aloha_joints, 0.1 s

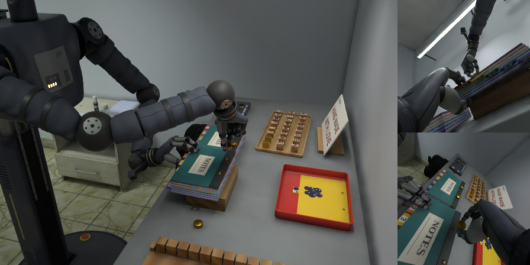R joints 67 -3 -49 50 71 -77 -47, 618 93 926, 0 0 -100, 8 100 0, 9, tips 16 31 124, 15 65 125, 6 45 62, -10 43 56, -22 42 51. L joints 29 33 -90 93 -87 -90 119, 501 117 847, 98 3 -19, -19 -1 -98, 35, tips 15 -23 124, 23 -73 125, 7 -72 124, -10 -43 56, -22 -42 51. Torso joints 684. Base. Camera 854 -807 1433, -30 84 -45, 94 33 -2
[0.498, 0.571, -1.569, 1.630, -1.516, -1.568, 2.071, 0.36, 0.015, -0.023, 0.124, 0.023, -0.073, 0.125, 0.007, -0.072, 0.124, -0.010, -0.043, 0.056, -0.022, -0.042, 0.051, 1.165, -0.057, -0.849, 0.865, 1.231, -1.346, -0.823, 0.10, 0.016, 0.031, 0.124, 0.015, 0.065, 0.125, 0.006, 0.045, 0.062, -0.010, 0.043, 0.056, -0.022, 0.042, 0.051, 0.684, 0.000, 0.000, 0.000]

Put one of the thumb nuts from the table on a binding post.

[0.501, 0.572, -1.567, 1.635, -1.508, -1.561, 2.067, 0.20, 0.022, -0.073, 0.097, 0.021, -0.047, 0.116, 0.006, -0.050, 0.116, -0.011, -0.043, 0.056, -0.021, -0.041, 0.051, 1.160, -0.049, -0.871, 0.860, 1.249, -1.327, -0.831, 0.00, 0.017, 0.046, 0.120, 0.017, 0.049, 0.120, 0.006, 0.045, 0.063, -0.010, 0.042, 0.056, -0.021, 0.041, 0.051, 0.684, 0.000, 0.000, 0.000]
